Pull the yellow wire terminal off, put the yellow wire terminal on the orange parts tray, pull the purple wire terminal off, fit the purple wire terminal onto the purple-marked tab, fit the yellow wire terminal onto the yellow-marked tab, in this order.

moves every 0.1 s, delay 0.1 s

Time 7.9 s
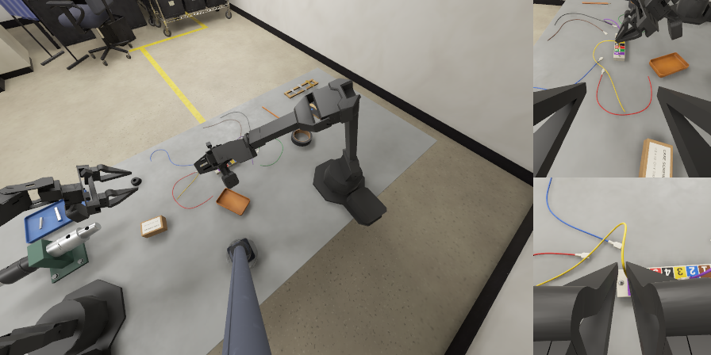C560 R448647359466581547583502556003 L400618318570551550560498420066

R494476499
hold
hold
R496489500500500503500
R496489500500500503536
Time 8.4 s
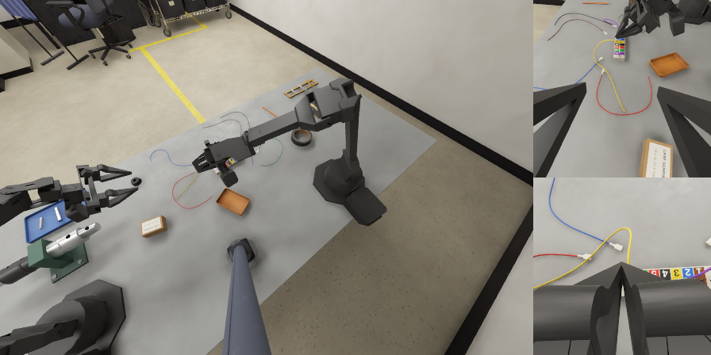C560 R448646359468582547583500556000 L400618318570551550560498420066

hold
hold
hold
hold
hold
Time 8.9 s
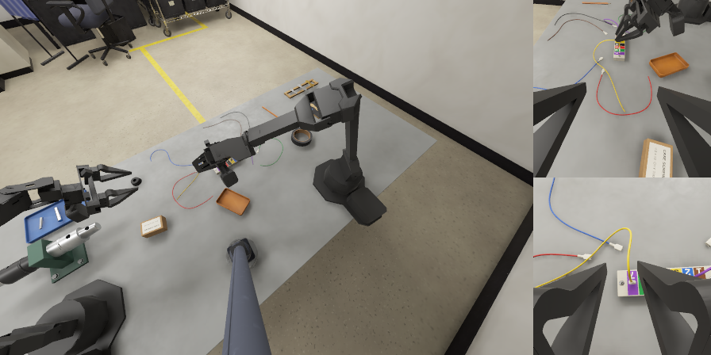C560 R448646359468582547583500556033 L400618318570551550560498420066

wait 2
R501499498500500501478
R506509496500500499500
R509519495500500497500
R509525496500500497500
R506523499500500498500
